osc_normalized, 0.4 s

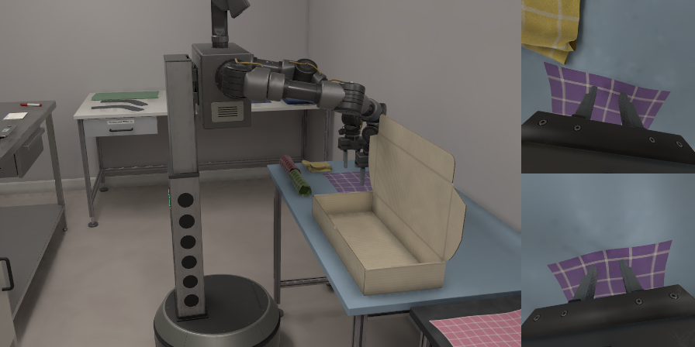R 601 -184 43, 1 7 -100, -100 5 0, 40. L 613 32 41, -1 -7 -100, 100 -5 0, 39. Base. Camera -221 -1989 776, 20 92 -34, 98 -21 -1

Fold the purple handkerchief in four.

[0.008, 0.002, -0.033, 0.000, 0.000, 0.000, 0.27, 0.008, -0.005, -0.032, 0.000, 0.000, 0.000, 0.29, 0.000, 0.000, 0.000]
